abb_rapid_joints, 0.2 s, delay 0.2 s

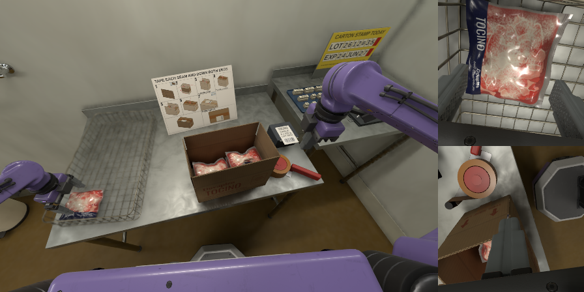R joints 106 75 90 124 -34 -125 3, 403 -288 327, 0 0 -100, -100 0 0, 0. L joints 100 95 57 98 -72 -80 -64, 378 546 86, 0 0 -100, 100 -1 0, 94. Torso joints 827. Base. Head -4 54. Camera 123 -5 733, 59 -4 -81, -7 -100 0
T_ROB_R: MoveAbsJ [105.6,75.3,90.1,123.8,-34.1,-125.2,3.4], vmax, fine, tool0;
T_ROB_R: g_MoveTo 0.0;
T_ROB_L: MoveAbsJ [100.3,95.5,56.7,98.1,-71.7,-79.8,-64.2], vmax, fine, tool0;
T_ROB_L: g_MoveTo 93.6;
Set_torso [826.8];
Set_base [0.0,0.0,0.0];
Set_head [-3.9,54.1];

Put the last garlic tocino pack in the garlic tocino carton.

T_ROB_R: MoveAbsJ [105.6,75.0,90.0,123.6,-34.1,-125.2,3.5], vmax, fine, tool0;
T_ROB_L: MoveAbsJ [94.7,87.5,48.7,91.3,-73.8,-62.7,-68.4], vmax, fine, tool0;
T_ROB_L: g_MoveTo 94.0;
